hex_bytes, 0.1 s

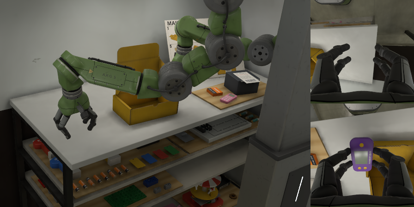R 158 712 1563, 1 100 1, -84 2 -54, 48, tips 19 -33 146, 18 32 146, -18 32 146, -18 -33 146. L -204 716 1195, 3 96 27, -84 17 -51, 59, tips 19 37 146, 18 -38 146, -18 -38 146, -18 38 146. Base. Camera 826, 3 45 89, 100 -8 0

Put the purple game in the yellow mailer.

7E4921807800800800BC1800800800800800800800800800800800800800800800800800800872800800800800800800800800800800800800800800800
